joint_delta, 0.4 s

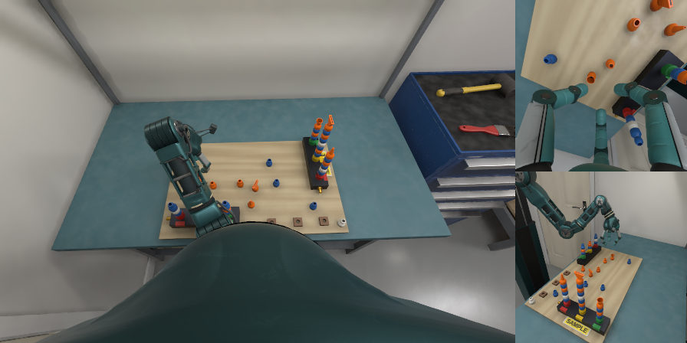R joints -28 26 111 -18 -101 -161, 489 180 152, -1 -1 -100, -100 0 1, 46, tips 0 -32 152, 27 16 152, -27 16 152. Torso joints 720. Base. Camera 98 -3 749, 51 -3 -86, -5 -100 0

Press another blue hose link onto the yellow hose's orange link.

R524608164477712609501t500500500i500501500m500501499 B500500500
